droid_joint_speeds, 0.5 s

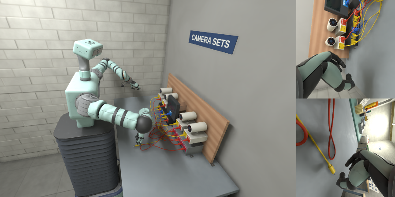R joints 75 48 -93 108 145 -139 -146, 312 -224 43, -49 1 -87, -3 -100 0, 12, tips 14 23 91, 14 56 91, 5 37 62. L joints 59 93 -59 143 66 -84 69, 408 305 193, 20 44 -88, -91 42 0, 11, tips 14 -23 90, 14 -57 91, 6 -36 62. Torso joints 296. Base. Camera 175 -907 779, 25 84 -48, 96 -26 5

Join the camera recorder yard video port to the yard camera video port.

[-0.03, -0.05, -0.02, -0.02, -0.07, -0.03, -0.05, 0.85, 0.000, 0.000, 0.000, 0.000, 0.000, 0.000, 0.000, 0.000, 0.000, 0.00, 0.00, 0.00, 0.00, 0.00, 0.00, 0.00, 0.86, 0.000, 0.000, 0.000, 0.000, 0.000, 0.000, 0.000, 0.000, 0.000, 0.000, 0.000, 0.000, 0.000]
